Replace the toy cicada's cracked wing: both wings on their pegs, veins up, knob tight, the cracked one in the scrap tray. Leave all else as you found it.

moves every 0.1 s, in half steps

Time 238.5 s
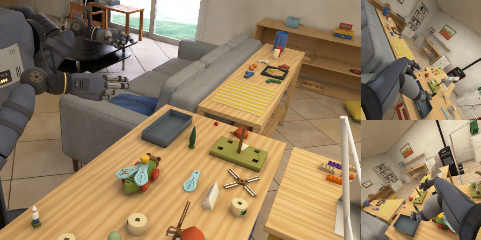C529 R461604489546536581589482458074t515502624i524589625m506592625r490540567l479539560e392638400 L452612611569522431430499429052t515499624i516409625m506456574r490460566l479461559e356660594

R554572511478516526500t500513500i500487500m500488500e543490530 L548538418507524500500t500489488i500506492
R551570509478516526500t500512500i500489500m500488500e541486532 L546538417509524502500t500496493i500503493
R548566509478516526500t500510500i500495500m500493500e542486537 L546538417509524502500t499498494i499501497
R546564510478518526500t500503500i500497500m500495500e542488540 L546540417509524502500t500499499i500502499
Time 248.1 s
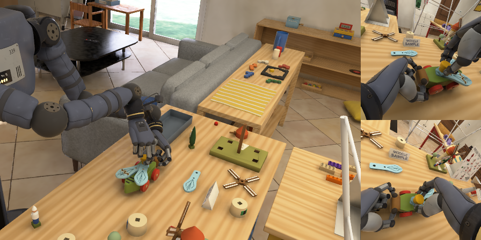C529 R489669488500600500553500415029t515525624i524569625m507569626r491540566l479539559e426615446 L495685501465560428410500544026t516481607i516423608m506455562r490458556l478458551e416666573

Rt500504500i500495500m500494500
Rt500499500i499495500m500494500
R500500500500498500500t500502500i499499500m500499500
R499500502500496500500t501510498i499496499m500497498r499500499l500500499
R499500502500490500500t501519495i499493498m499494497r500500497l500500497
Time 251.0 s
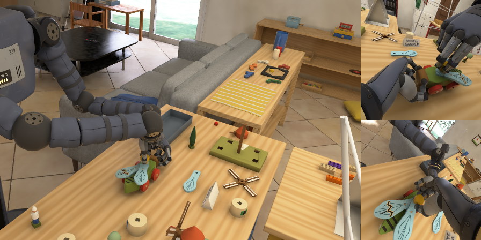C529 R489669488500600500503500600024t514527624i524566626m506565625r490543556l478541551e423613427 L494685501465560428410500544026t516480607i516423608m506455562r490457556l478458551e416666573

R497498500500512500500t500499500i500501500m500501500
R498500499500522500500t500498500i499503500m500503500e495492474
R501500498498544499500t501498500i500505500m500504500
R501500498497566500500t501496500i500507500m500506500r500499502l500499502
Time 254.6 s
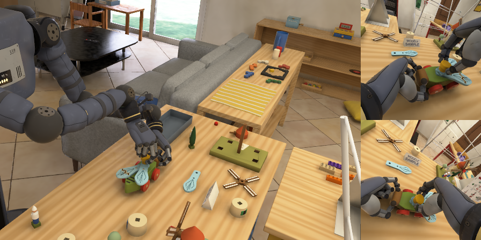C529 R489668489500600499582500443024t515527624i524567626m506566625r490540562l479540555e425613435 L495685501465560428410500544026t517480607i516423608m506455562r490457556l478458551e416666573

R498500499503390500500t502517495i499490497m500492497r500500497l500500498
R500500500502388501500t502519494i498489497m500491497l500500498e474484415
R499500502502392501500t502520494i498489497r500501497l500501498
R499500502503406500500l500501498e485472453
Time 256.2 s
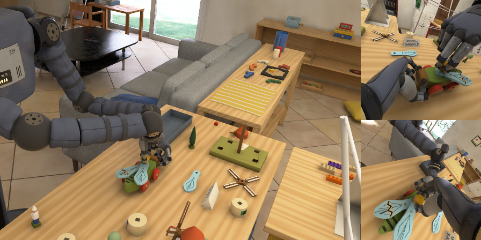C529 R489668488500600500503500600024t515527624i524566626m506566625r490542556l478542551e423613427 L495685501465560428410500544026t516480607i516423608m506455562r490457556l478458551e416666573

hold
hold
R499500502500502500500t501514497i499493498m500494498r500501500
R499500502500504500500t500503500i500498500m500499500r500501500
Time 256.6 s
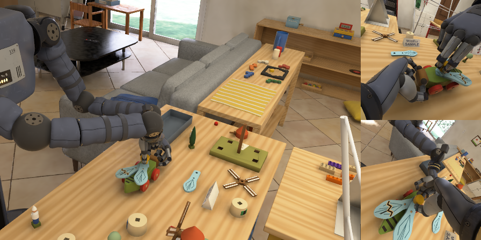C529 R489668488500600500503500600024t515527624i524566626m506566625r490542556l478542551e423613427 L495685501465560428410500544026t516480607i516423608m506455562r490457556l478458551e416666573

R497498500498510499500t500499500i500501500m500501500r500499500e498490483
R497500500498522499500t500498500i500503500m500503500r500499500
R498500499500544500500t501498500i500504500m500504500
R500502497499566502500t501496499i500506500m500505500r500500501l500500501
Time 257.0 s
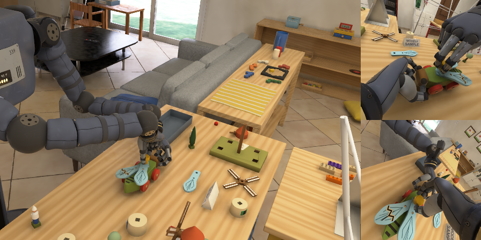C529 R489668489500600500521500598030t514523625i524568626m506568625r490542556l478542551e421612421 L495685501465560428410500544026t516480607i516423608m506455562r490457556l478458551e416666573

R500500497497576500500m500504500r500500503l500499503
R500500500498574499500t500498500r500499504l501497504
R500498500500570500500r500499507l500499504
R499500502502570501500l500499502e499484492
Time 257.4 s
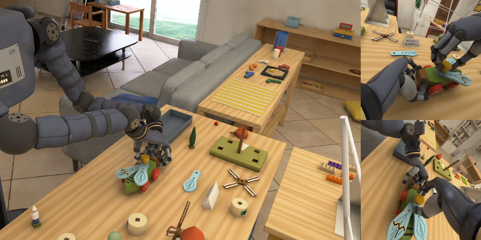C529 R489669488500600499564501577037t515520624i524573626m506572625r490541560l479540554e419606414 L494685501465560428410500544026t516480607i516423608m506455562r490457556l478458551e416666573

R500500500500572500500r500499504l500500502
R500500500500576500500r500500502
R503498500500580500500r500500502l501500502
R502500501500592500500
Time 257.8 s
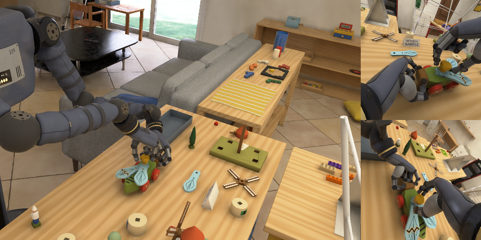C529 R489668488499600500597500525037t515521625i524573626m506572625r490540565l478539557e420606416 L494685501465560428410500544026t516480607i516423608m506455562r490457556l478458551e416666573

R500500500497604500500l500500502e525514567
R500500500497610500500l500500502
R500500500497610500500
R499502502499610502500e520514606
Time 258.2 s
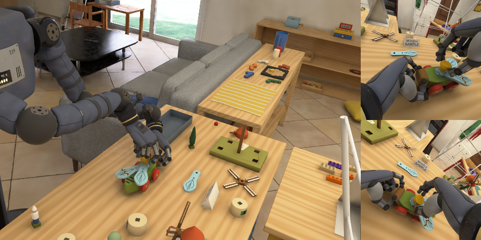C529 R489668488500600500591500458037t515521625i524573626m506572625r490540566l478539559e425611432 L494685501465560428410500544026t516480607i516423608m506455562r490457556l478458551e416666573

R497502500499600502500
R497500500499562502500
hold
R498500499
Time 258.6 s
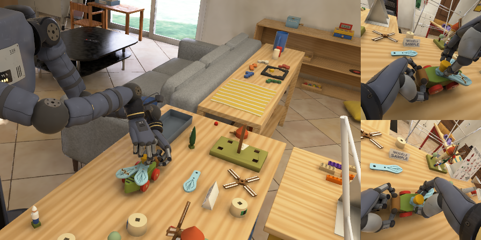C529 R489668489500600500552500415037t515521625i524573626m506572625r490540566l479539559e427612446 L495685501465560428410500544026t516480607i516423608m506455562r490457556l478458551e416666573

hold
hold
hold
hold
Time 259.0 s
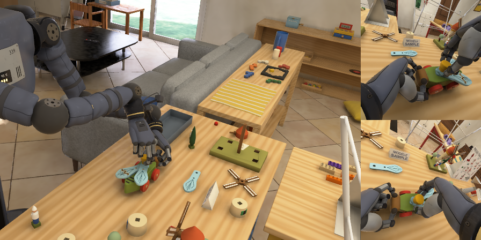C529 R489668488500600500553500415037t515521625i524573626m506572625r490540566l479539559e427612446 L494685501465560428410500544026t516480607i516423608m506455562r490457556l478458551e416666573

hold
Rt500503500i500497500m500498500
Rt500506500i500494500m500495500
R500498500t500506500i500494500m500495500
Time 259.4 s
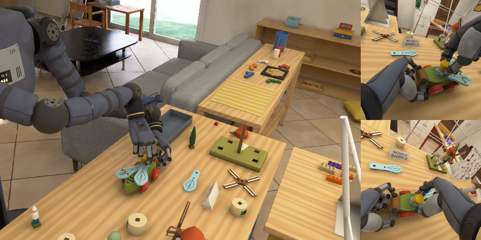C529 R489668488500600500553500415032t515523625i524570626m506570625r490540566l479539559e427612446 L494685501465560428410500544026t516480607i516423608m506455562r490457556l478458551e416666573

Rt500506500i500494500m500495500
R500500500500498500500t500506500i500499500m500495500
R500500500500496500500t500504499i499496499m500498499
R500500500500492500500t501511497i499493498m500495498r500500498l500500499
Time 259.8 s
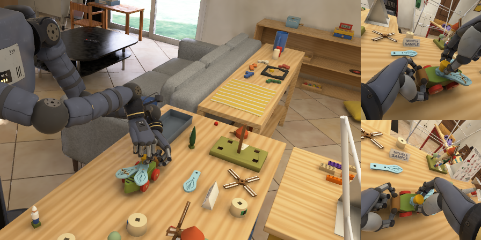C529 R489668488500600500554500416026t515526625i524568626m506567626r490540566l479539559e427612445 L494685501465560428410500544026t516480607i516423608m506455562r490457556l478458551e416666573

R500500500500482500500t501515495i499491497m500494497r500500497l501500497
R500500500500446500500
R500500500501410498500t501515496i499491498m500493498r500500497
R500498497501394498500r500500497l500500498e476502396 Lt502483492i503518495
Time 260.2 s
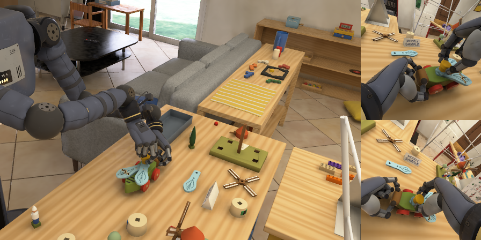C529 R489668489500600500576500435024t515527624i524567625m506566625r490540563l479539556e425611435 L495685501465560428410500544026t516480607i516423608m506455562r490457556l478458551e416666573

R500498497503390500500t502517496i498490498m500492498l500500498
R500500500502390501500t501516496r500500497l500500498
R499500502501392498500t502518495m500492497l500501498e477482432
R498500503501404498500t502520494i499489497m500491497r500501497l500501498
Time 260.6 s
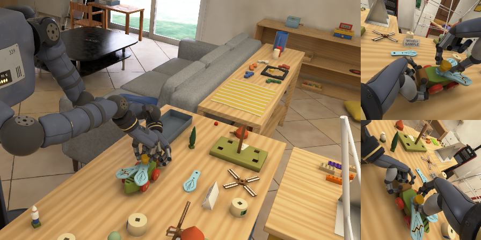C529 R489668488500600499598501521024t515527625i524566626m506566625r490540560l479540554e420610417 L495685501465560428410500544026t517479607i516422609m506455562r490457556l478458551e416666573

R499500502503418500500t502518495i499490497m500492497l500501498
R499500502502424501500t501516495i499491497m500493497r500501498l500501498
R499498502500428500500
R499498502501428498500t502515496i498492498m500494498r499501499l500501499
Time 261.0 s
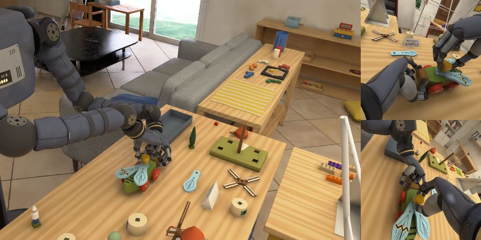C529 R489668488500600499571501571024t515527624i524566625m506566625r491541557l478541551e419608413 L494685501465560428410500544025t517479607i516422609m506455562r490457556l478458551e415666573

R499498502503428500500
R499498502503422500500t502517496r499501499
R499498502500416500500t501516496r500501499
R498498503501428498500t501518495i499491497m500493497
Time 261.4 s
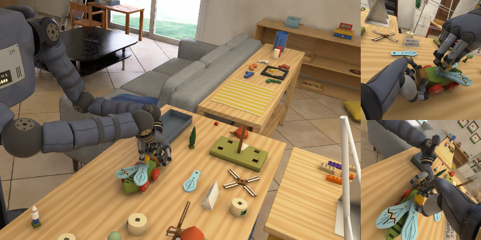C529 R489668488500600500529500596024t515527625i524566626m506566625r490542556l478542551e421613422 L494685501465560428410500544025t517479607i517422609m506455562r490457556l478458551e416666573

R498498503501460498500t501520494i499489497m500492497
R498498503t502522493m500491496
hold
hold
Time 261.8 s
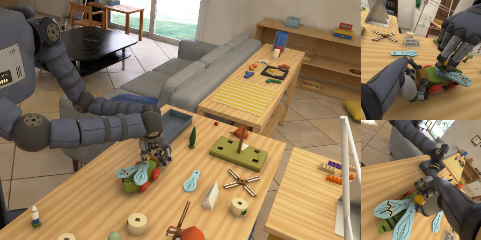C529 R489668488500600500503500600024t515527624i524566625m506566625r490543556l478542551e423614427 L495685501465560428410500544025t516479607i517422609m506455562r490457556l478458551e416666573

hold
hold
hold
Rt501515496i499493498m500494498
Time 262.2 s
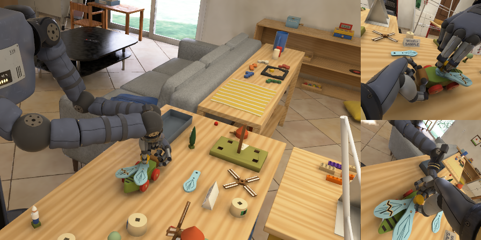C529 R489668488500600500503500600024t515527624i524566625m506566625r490543556l478542551e423614427 L495685501465560428410500544025t516479607i517422609m506455562r490457556l478458551e416666573

R497498500500502500500t500504499i500498499m500498499
R499498502500510500500t500499500i500501500m500501500
R499500502500522500500t500498500i500503500m500502500e494492475
R498500499497544500500t501498500i500504500m500504500
